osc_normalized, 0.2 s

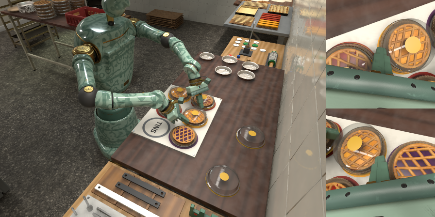R 681 -228 50, 62 35 -70, 49 -87 0, 0. L 713 -86 54, 44 -29 -85, -56 -83 -1, 0. Base. Camera 904 -953 790, -33 68 -66, 90 44 0

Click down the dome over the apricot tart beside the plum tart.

[-0.001, 0.003, 0.040, 0.000, 0.000, 0.000, 1.00, -0.004, 0.001, 0.042, 0.000, 0.000, 0.000, 1.00, 0.000, 0.000, 0.000]
